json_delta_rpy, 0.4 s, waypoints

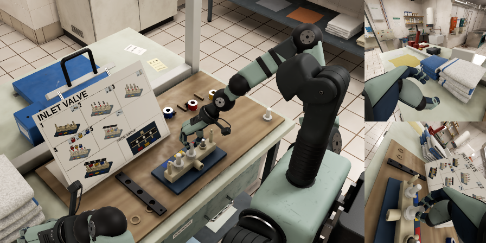R 436 -100 116, 0 0 -100, 75 66 0, 10, tips 12 27 104, 21 50 106, 5 50 105, -9 36 47. L 481 440 268, 63 -31 -71, -45 -89 0, 44, tips 13 -11 104, 19 -67 105, 5 -68 105, -8 -33 56. Camera -71 648 1060, 43 -59 -68, -81 -59 0

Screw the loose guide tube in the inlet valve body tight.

{"right": {"position": {"x": -0.8, "y": 0.6, "z": 0.5}, "rotation": {"roll": 0.2, "pitch": 0.0, "yaw": -47.0}, "grip": 0.00, "thumb": {"thumb_x": 3.7, "thumb_y": 13.1, "thumb_z": -4.2}, "index": {"index_x": -2.2, "index_y": -9.6, "index_z": -3.4}, "middle": {"middle_x": 0.0, "middle_y": -7.0, "middle_z": -3.0}, "ring": {"ring_x": 0.0, "ring_y": -0.3, "ring_z": 0.6}}, "left": {"position": {"x": 0.4, "y": 0.5, "z": -0.5}, "thumb": {"thumb_x": 0.4, "thumb_y": 0.5, "thumb_z": 0.0}, "index": {"index_x": 0.0, "index_y": 0.1, "index_z": 0.0}, "middle": {"middle_x": 0.0, "middle_y": 0.1, "middle_z": 0.0}, "ring": {"ring_x": 0.0, "ring_y": 0.0, "ring_z": 0.1}}}
